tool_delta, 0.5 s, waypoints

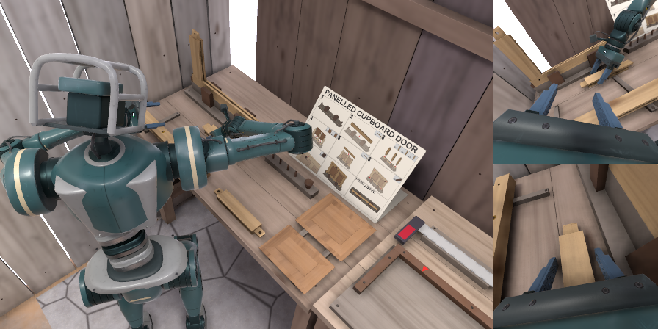R -113 1149 1162, -43 73 54, 78 0 62, 70. L -318 1002 1117, 80 33 50, 26 56 -78, 67. Base. Camera 1170, 1 75 66, 100 -1 0

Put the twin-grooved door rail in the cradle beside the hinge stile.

R500500500501499500467 L500500500 B500500500
